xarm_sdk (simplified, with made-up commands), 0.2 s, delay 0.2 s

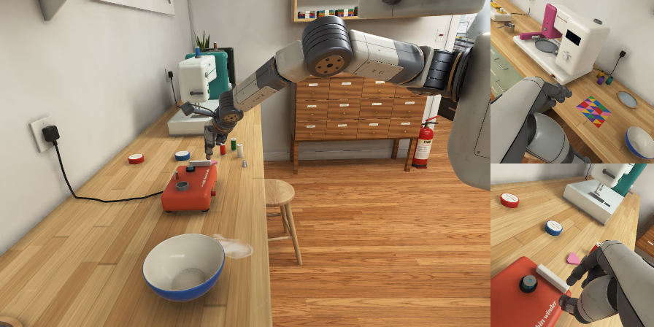R 330 -661 118, 11 -27 -96, -51 -84 18, 6, tips 15 32 125, 15 62 125, 6 44 75, -10 40 66, -21 40 59. L 445 79 376, 21 -79 -57, -97 -26 1, 96, tips 15 12 123, 21 -106 124, 4 -106 125, -13 -107 122, -28 -104 102. Camera 788 16 445, -61 -68 -42, -73 68 -4
right.set_servo_cartesian([330.4, -660.9, 118.4, 169.6, -13.1, -28.8])
right.set_gripper_position(53)
right.move_thumb(14.8, 31.7, 124.5)
right.move_index(15.4, 61.6, 125.2)
right.move_middle(6.2, 43.7, 74.5)
right.move_ring(-9.7, 40.2, 66.0)
right.move_little(-21.3, 39.5, 59.1)
left.set_servo_cartesian([445.2, 79.2, 376.3, 179.5, -55.1, -74.6])
left.set_gripper_position(850)
left.move_thumb(15.0, 12.0, 123.1)
left.move_index(21.1, -105.6, 124.2)
left.move_middle(4.0, -106.2, 125.3)
left.move_ring(-12.6, -106.9, 121.5)
left.move_little(-28.2, -104.4, 102.2)

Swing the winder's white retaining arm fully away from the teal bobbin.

right.set_servo_cartesian([334.7, -659.4, 77.6, 169.6, -13.1, -29.3])
right.move_thumb(14.8, 31.5, 124.5)
right.move_index(15.0, 62.3, 125.3)
right.move_middle(6.2, 43.6, 74.5)
right.move_ring(-9.7, 40.3, 66.2)
right.move_little(-21.1, 39.5, 59.1)
left.set_servo_cartesian([445.3, 79.1, 376.3, 179.5, -55.1, -74.6])
